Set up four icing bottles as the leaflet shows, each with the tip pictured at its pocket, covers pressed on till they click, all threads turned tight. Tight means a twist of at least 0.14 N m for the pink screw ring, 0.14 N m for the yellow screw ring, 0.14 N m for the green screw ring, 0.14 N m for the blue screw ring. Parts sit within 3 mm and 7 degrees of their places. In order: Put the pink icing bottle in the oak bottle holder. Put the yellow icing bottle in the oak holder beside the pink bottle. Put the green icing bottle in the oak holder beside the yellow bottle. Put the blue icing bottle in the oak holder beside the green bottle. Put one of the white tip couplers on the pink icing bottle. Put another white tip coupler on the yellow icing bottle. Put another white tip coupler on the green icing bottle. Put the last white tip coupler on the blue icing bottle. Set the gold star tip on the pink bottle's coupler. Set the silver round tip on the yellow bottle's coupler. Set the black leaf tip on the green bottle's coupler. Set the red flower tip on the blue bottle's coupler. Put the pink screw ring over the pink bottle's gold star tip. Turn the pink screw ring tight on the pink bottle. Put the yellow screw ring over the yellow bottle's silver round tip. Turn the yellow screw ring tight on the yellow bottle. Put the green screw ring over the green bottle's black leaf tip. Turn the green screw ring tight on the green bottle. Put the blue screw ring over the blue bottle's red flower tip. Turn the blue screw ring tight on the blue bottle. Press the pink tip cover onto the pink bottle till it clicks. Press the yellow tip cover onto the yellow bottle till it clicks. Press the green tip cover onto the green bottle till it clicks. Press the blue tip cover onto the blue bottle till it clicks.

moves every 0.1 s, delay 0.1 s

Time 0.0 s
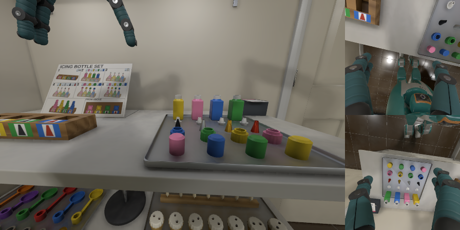C513 R545454286499600501401499487126t500425646i512574647m488574647e610413254 L466477303500600500599500513126t500575645i512426647m488426647e401432270 E493513

hold
R500496499e498490491 L500495499e500502502
R500487497501500500500e492472474 L500486499501500500500e501503504
R500477496502500500500e486456461 L500476498502500500500e503498502
R500473497e482452458 L500472497e505492500
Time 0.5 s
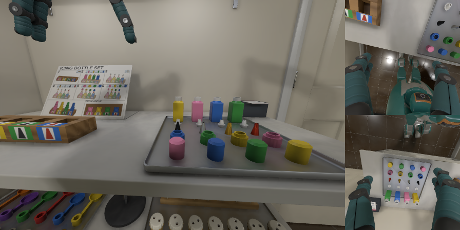C513 R545452284499600502401500487126t500425646i512574647m488574647e609410248 L466474303500600501599500513126t500575645i512426647m488426647e401434270 E493513

R500473499501500501500e486460471 L500472499501500500500e507489497
R501478501e494473490 L500479501e507490496
R501487503499500500500e498480500 L500488502499500500500e507492494
R500498506498500499500e496486505 L500501504498500500500e506500496
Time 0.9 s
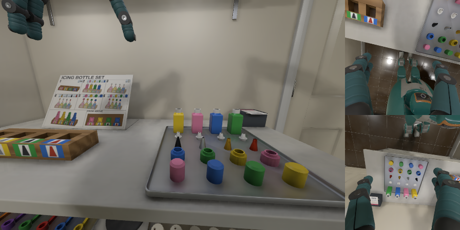C514 R544454285499600503401499487126t500425646i512574647m488574647e602405238 L465476304500600502599500513126t500575645i512426647m488426647e402443270 E493513

R499504505e497495506 L499506503498500500500e504505499
R499504502499500500500
hold
hold
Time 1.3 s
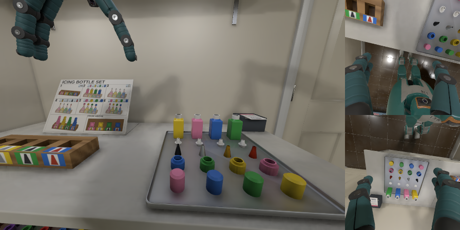C513 R545461286500600500401500488126t500425646i512574647m488574647e602408238 L466484304500600499599500512126t500575645i512426647m488426647e405450269 E493513

hold
L500499500 E511502
E537505
E571510
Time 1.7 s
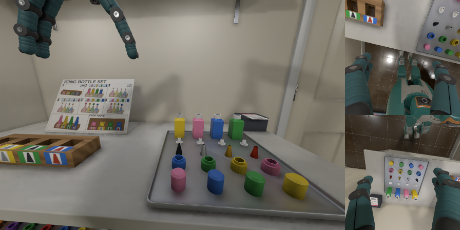C513 R545460285499600501401499489126t500425646i512574647m488574647e602408237 L467483304500600500599500511126t500575645i512426647m488426647e405449270 E494513

R500499500 E602515
E622518
E625519
E611517
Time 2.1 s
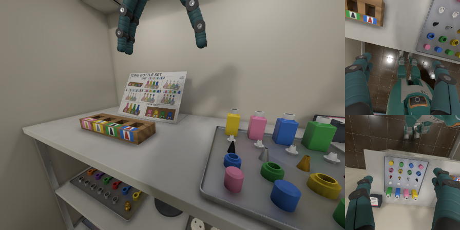C517 R561460266500600501403499524126t500425646i512574647m488574647e597408200 L494483311500600500597500476126t500575645i512426647m488426647e424449301 E519517

E582512
hold
hold
hold
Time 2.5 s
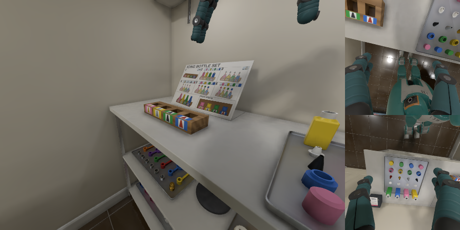C519 R571460238500600501421499561126t500425646i512574647m488574647e578408163 L528483306500600500579500439126t500575645i512426647m488426647e460449325 E538520

hold
hold
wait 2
B500500498
B502497489
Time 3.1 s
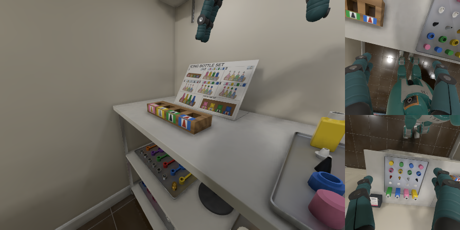C520 R571460236500600501423499563126t500425646i512574647m488574647e577408161 L530483305500600500577500437126t500575645i512426647m488426647e463449326 E539520

B505494475
B508491460
B510488448
B511485438
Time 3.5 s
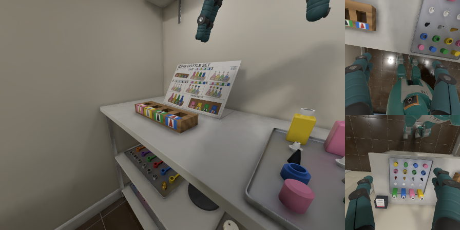C520 R572461237500600501424499565126t500425646i512574647m488574647e576409164 L532484307500600500576500435126t500575645i512426647m488426647e461450328 E539520

B512484432
B513483428
B513483428
B512484432
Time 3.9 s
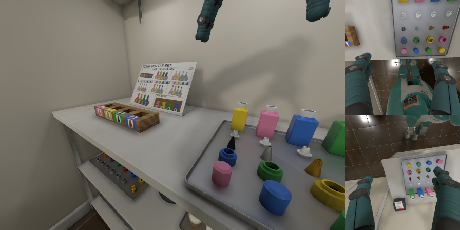C520 R574458235500600501424499565126t500425646i512574647m488574647e577406163 L534481305500600500576500435126t500575645i512426647m488426647e463447327 E539520

B511486439
B509488449
B507490460
B505494474
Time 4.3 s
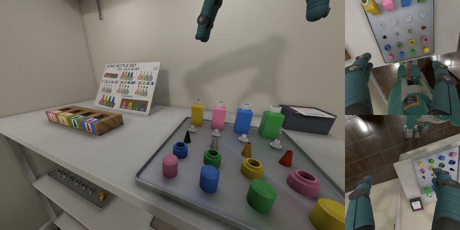C520 R576455235500600501424499564126t500425646i512574647m488574647e580403161 L536478305499600500576500435126t500575645i512426647m488426647e466444326 E539520

B502498489
hold
hold
hold
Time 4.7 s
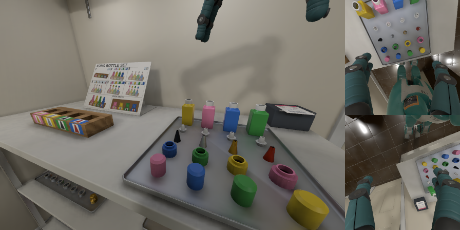C520 R570460236500600501422499563126t500425646i512574647m488574647e576408161 L528483306500600500578500437126t500575645i512426647m488426647e461449326 E539520

hold
hold
hold
hold
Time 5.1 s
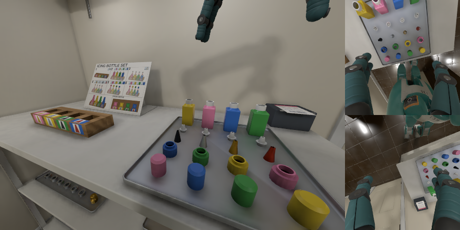C520 R570460236500600501422499563126t500425646i512574647m488574647e576408162 L529483306500600500578500437126t500575645i512426647m488426647e461449326 E539520

R511500499e508505500 L501503509501498499500t500492500i500508500m500508500e495496500
R524500498e515511499 L503508520503497498500t500488500i500512500m500512500e489492500
R537501497e516512498 L504517531505495497500t500489500i500511500m500512500e484492501
R545500496e513511498 L504525540506492496500t500491499i500511499m500511499e484501504
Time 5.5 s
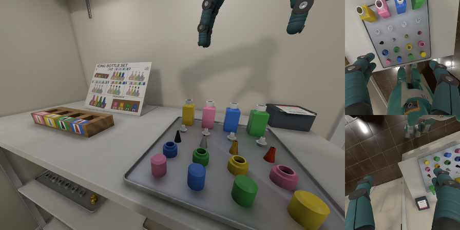C520 R577460236500600501422499563126t500425646i512574647m488574647e579410161 L530486311502600503580501439114t500566646i512435647m488435647e459448326 E539520

R549500496500500499500e512510499 L504530544506491495500t500493500i500511500m500511500e486510506
R549500496 L504533544507492495500t500494500i500511500m500511500
R542499497 L505532543508492495500t500494500i500512500m500512500
R532500497 L505534543508492495500t500493500i500512500m500512500
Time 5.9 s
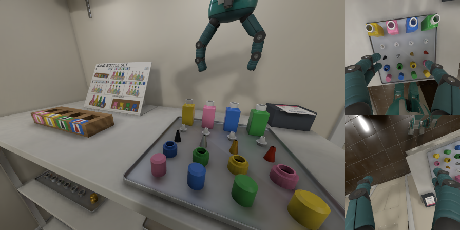C520 R598460234500600501422499563126t500425646i512574647m488574647e584415161 L532499331507599513586500450093t500558646i512448647m488448647e454450328 E539520

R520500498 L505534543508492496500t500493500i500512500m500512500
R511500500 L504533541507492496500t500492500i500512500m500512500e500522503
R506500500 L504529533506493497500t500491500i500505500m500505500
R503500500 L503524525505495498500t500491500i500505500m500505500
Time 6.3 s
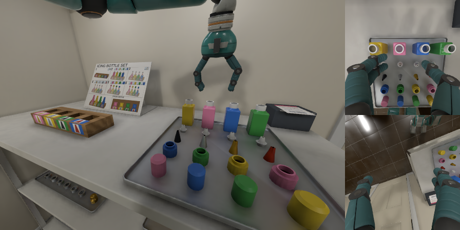C520 R606460233500600501422500563126t500425646i512574647m488574647e586416162 L533513349510596525592500461071t500549646i512461647m488462647e453459329 E539520

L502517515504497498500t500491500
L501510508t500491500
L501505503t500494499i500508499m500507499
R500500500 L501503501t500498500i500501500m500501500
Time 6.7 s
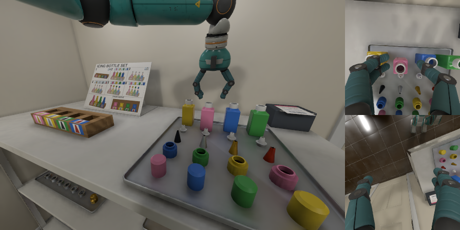C520 R607460233501600501422500563126t500425646i512574647m488574647e586416162 L534520355511595529593500464057t500539646i512464647m488465647e453464330 E539520

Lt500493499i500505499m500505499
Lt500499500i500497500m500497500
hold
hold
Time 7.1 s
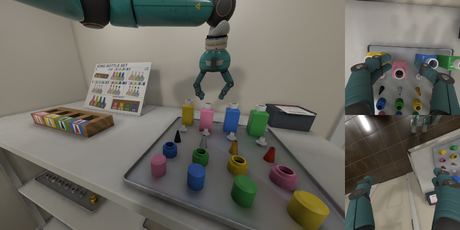C520 R607460233501600501422500563126t500425646i512574647m488574647e586416162 L534521355511595529593500464050t500534645i512467646m488467646e453464330 E539520

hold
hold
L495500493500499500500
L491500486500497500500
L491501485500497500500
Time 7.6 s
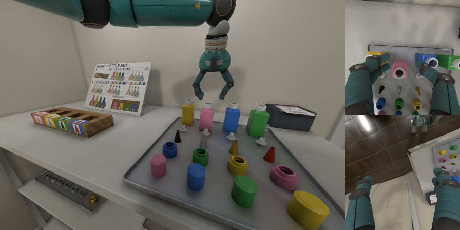C520 R607461233501600501422500563126t500425646i512574647m488574647e586416162 L534521354511595529593500464053t500536645i512465646m488465646e452464330 E539520

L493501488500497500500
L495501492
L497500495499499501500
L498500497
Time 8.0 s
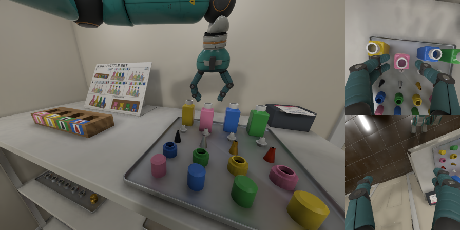C520 R607460233501600501422500563126t500425646i512574647m488574647e586416162 L530521349510595530595500468053t500536645i512465646m488465646e450464330 E539520

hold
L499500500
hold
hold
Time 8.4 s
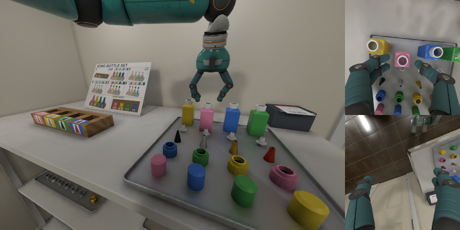C520 R607460233501600501422500563126t500425646i512574647m488574647e586416162 L530521348509595529595500469053t500536645i512465646m488465646e449464330 E539520

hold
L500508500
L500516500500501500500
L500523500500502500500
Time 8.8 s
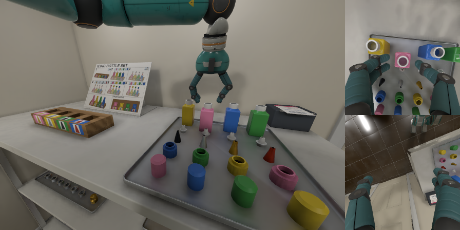C520 R607460233501600501422500563126t500425646i512574647m488574647e586416162 L530523348509595529595500468053t500536645i512465646m488465646e449464330 E539520

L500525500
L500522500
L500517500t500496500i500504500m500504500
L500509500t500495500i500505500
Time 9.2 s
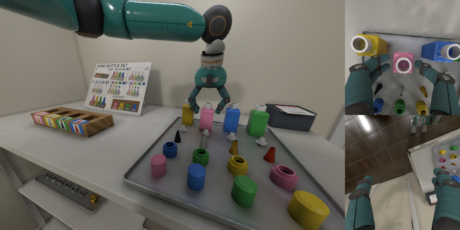C520 R607460233501600501422500563126t500425646i512574647m488574647e586416162 L530533348510595529594500467053t500536645i512465646m488465646e449469330 E539520

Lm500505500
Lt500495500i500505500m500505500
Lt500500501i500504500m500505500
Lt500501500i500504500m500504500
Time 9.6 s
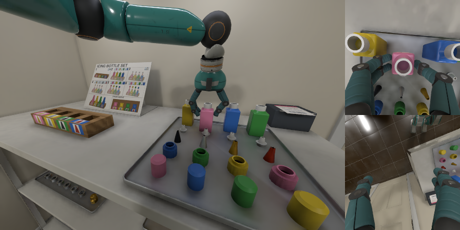C520 R607460233501600501422500563126t500425646i512574647m488574647e586416162 L530534348510595529594500467043t500531645i512470646m488470646e449470330 E539520

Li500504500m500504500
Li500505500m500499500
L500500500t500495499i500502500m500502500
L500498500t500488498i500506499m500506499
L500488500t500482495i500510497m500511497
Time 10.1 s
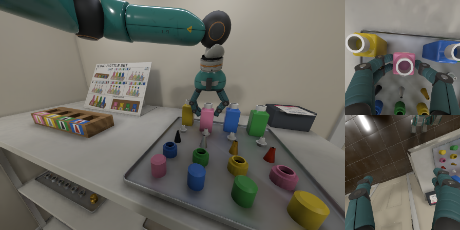C520 R607460233501600501422500563126t500425646i512574647m488574647e586416162 L530534348510595529594500467042t500533645i512474647m488472646e449470330 E539520

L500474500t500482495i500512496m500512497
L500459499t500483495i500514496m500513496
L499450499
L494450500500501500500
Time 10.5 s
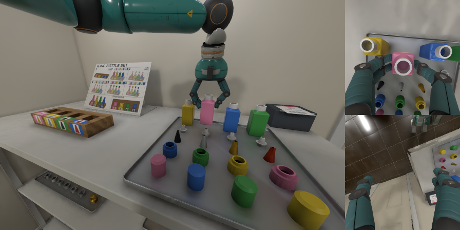C520 R607460233501600501422500563126t500425646i512574647m488574647e586416162 L530524348510595529594500467039t500529645i512474646m488473646e449465330 E539520

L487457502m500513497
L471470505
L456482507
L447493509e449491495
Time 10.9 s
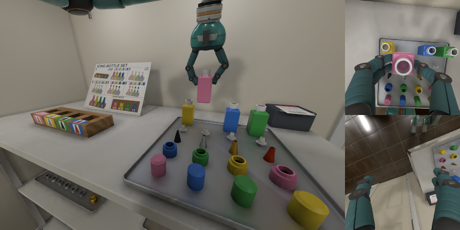C520 R607461233501600501422500563126t500425646i512574647m488574647e585416162 L523506349511595529594500466038t500529645i512474646m488473646e442457330 E539520

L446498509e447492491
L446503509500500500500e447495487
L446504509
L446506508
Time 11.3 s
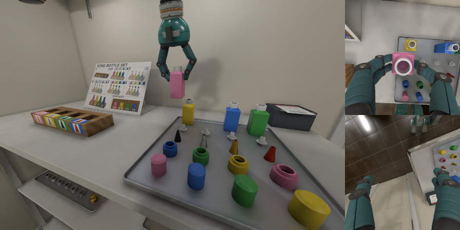C520 R607460233501600501422500563126t500425646i512574647m488574647e586416162 L500504353511595529594500466038t500529645i512474646m488473646e419454326 E539520

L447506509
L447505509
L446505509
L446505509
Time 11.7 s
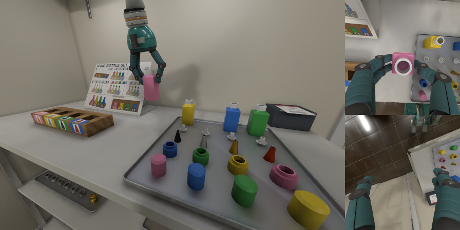C520 R607460233501600501422500563126t500425646i512574647m488574647e586416162 L476507357511595529594500466038t500529645i512474646m488473646e399451316 E539520

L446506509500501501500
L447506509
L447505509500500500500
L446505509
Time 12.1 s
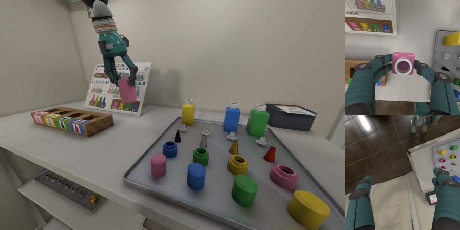C520 R607460233501600501422500563126t500425646i512574647m488574647e586416162 L453510361510595529594500465038t500529645i512474646m488473646e385446302 E539520

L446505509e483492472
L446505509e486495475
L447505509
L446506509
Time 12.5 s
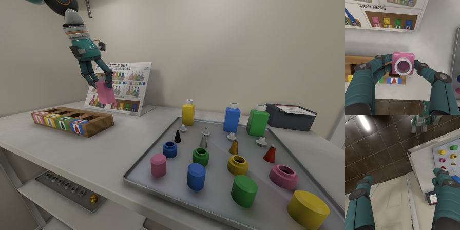C520 R607460233501600501422500563126t500425646i512574647m488574647e586416162 L429512365511595529594500466038t500529645i512474646m488473646e377442289 E539520

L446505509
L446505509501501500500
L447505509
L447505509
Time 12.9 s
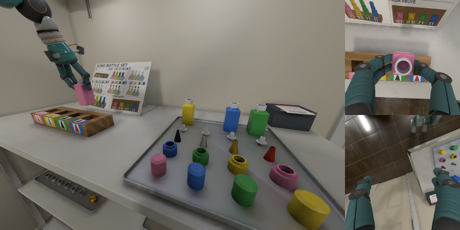C520 R607460233501600501422500563126t500425646i512574647m488574647e586416162 L405514368511595529594500465038t500529645i512474646m488473646e375440283 E539520

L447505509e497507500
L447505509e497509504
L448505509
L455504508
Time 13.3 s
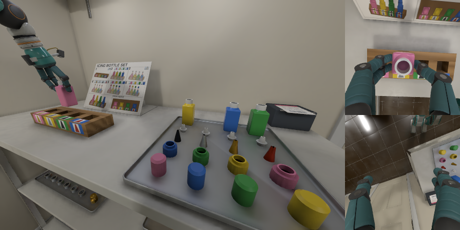C520 R607460233501600501422500563126t500425646i512574647m488574647e586416162 L382517372511595529594500465038t500529645i512474646m488473646e374443283 E539520

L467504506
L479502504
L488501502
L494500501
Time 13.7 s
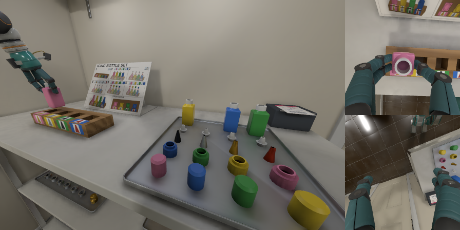C520 R607460233501600501422500563126t500425646i512574647m488574647e586416162 L366519375511595529594500465038t500529645i512474646m488473646e374445286 E539520

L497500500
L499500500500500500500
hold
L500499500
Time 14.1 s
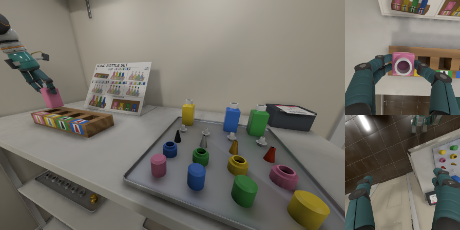C520 R607460233501600501422500563126t500425646i512574647m488574647e586416162 L364519375511595529594500465038t500529645i512474646m488473646e375446287 E539520

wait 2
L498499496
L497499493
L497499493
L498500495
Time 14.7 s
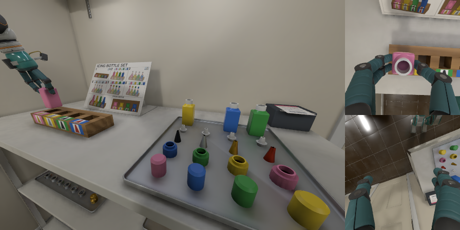C520 R607460233501600501422500563126t500425646i512574647m488574647e586416162 L364519374511595529594500465038t500529645i512474646m488473646e374445286 E539520

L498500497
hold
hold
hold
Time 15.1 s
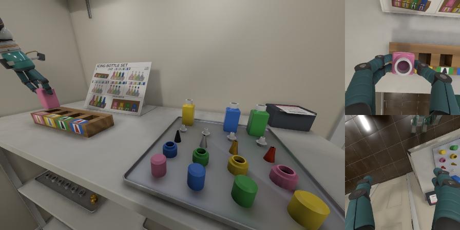C520 R607460233501600501422500563126t500425646i512574647m488574647e586416162 L363519372511595529594500465038t500529645i512474646m488473646e374445285 E539520

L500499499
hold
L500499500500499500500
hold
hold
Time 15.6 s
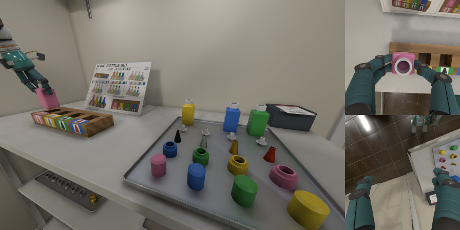C520 R607460233501600501422500563126t500425646i512574647m488574647e586416162 L363519372510595529594500465038t500529645i512474646m488473646e374445285 E539520

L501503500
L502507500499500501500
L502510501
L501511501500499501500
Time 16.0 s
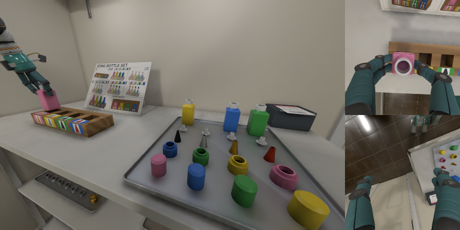C520 R607460233501600501422500563126t500425646i512574647m488574647e586416162 L363521372510595528594501465038t500529645i512474646m488473646e374445285 E539520

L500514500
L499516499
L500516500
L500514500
